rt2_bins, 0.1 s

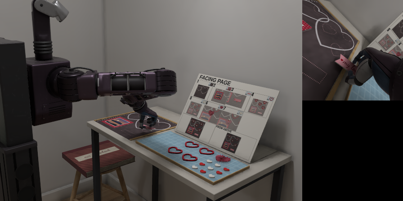R 470 -110 37, 0 0 -100, 100 -8 0, 14, tips 14 21 91, 14 57 92, 5 38 54, -8 35 48, -18 34 44. Base. Camera -481 -1122 564, 67 69 -27, 72 -69 1

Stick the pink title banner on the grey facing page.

0 123 141 126 128 128 128 255 128 128 128 128 128 128 128 128 128 128 128 128 128 128 128 128 128 128
